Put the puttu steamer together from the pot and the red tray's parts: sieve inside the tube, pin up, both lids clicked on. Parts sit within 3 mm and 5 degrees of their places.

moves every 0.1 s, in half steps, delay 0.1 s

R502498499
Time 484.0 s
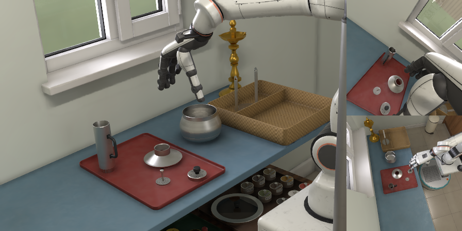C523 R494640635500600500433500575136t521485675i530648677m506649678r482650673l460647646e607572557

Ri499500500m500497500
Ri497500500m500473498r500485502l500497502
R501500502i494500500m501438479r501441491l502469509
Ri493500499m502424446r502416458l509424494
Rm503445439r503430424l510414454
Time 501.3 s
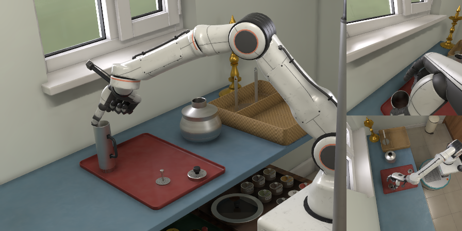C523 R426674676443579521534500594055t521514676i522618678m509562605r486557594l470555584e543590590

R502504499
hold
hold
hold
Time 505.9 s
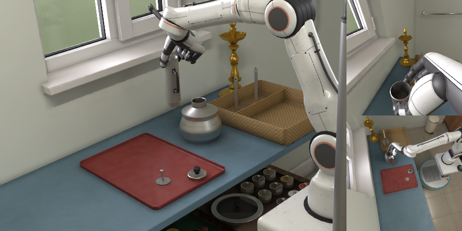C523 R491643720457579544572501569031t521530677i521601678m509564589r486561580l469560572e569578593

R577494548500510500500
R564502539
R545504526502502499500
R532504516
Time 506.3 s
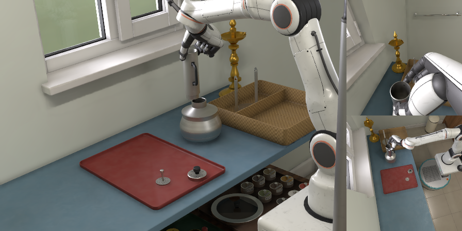C523 R506643730460579545576501566031t521530677i521601678m509564589r486561580l469560572e572578595

R517502508
hold
hold
hold
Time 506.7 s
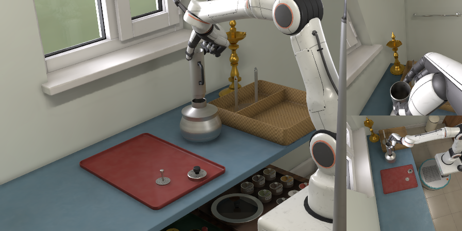C523 R509643732460579546576500565031t521530677i521601678m509564589r486561580l469560572e573578595

hold
hold
R500498496
hold
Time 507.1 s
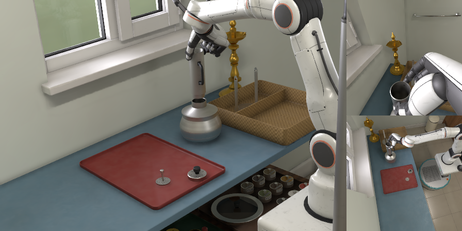C523 R509643732460579546576500565031t521530677i521601678m509564589r486561580l469560572e573578595

R501496497
hold
hold
hold
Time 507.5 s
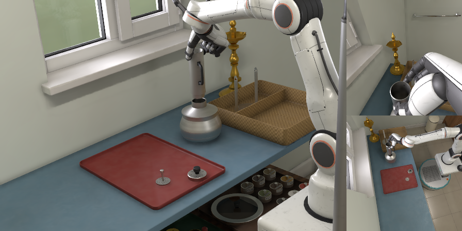C523 R509643732460579546576500565031t521530677i521601678m509564589r486561580l469560572e573578595

R502500499
R502504499
R503506497
R503506497
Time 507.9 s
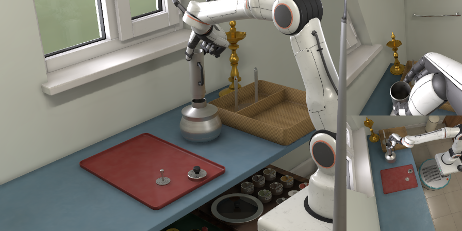C523 R509644732460579546576500565031t521530677i521601678m509564589r486561580l469560572e573578595

R504506498
R504506498
R502506499
R501506497
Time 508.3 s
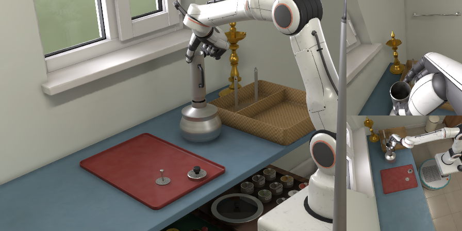C523 R509646732460579546576500565031t521530677i521601678m509564589r486561580l469560572e573578595

R501508497
R503508497
R502508499
R502506499
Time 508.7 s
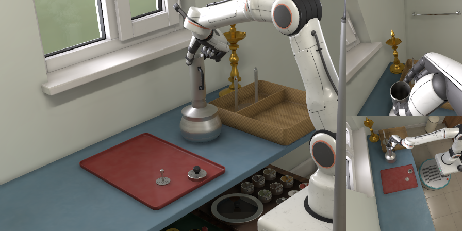C523 R509649731460579546576500565031t521530677i521601678m509564589r486561580l469560572e572579596

R502506499
R503508497
R503508497
R501508497
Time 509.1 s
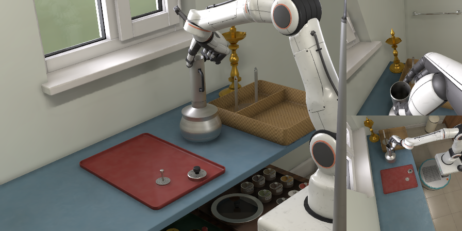C523 R509650732460579546576500565031t521530677i521601678m509564589r486561580l469560572e572579596

R502508499
R502508499
R502496499
R502496499
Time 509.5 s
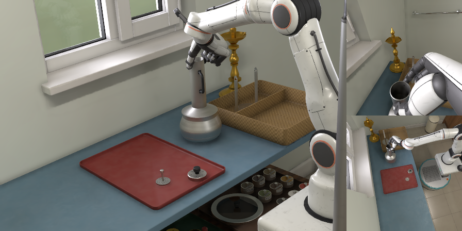C523 R509652732460579546576500565031t521530677i521601678m509564589r486561580l469560572e572579596

hold
hold
Rt501527494
hold
Rt501523495i504478495
